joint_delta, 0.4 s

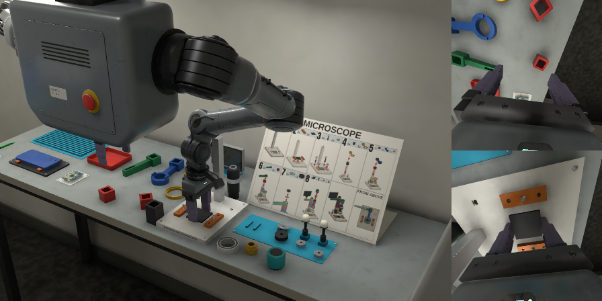R joints 59 8 -105 87 -68 -30 77, 324 6 24, 0 0 -100, -100 1 0, 57. L joints 86 67 -121 123 -61 -20 -130, 315 326 139, 0 0 -100, -100 3 0, 94. Torso joints 511. Base. Camera -789 -844 914, 74 50 -44, 55 -83 -2

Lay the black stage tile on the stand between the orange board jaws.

R500500500500500500500515 B500500500
